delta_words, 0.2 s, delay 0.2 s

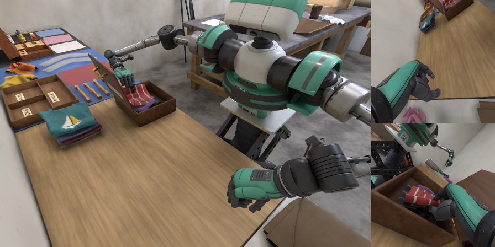R -279 560 972, 25 91 -34, 58 -42 -69, 0, tips 16 43 122, 16 57 124, 7 45 63, -10 43 56, -22 42 51. L 138 457 267, -6 100 -6, 87 3 -49, 19, tips 15 -23 125, 15 -71 126, 7 -44 74, -10 -40 66, -21 -39 59. Base. Camera 641, 0 63 78, 100 0 0

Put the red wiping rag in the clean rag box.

R down 5 away 1 tipaway 0t505535477i508464478m500500500r500500500l500500500 L right 0 open 1t500500500i500500500m500500500r500500500l500500500 B500500500
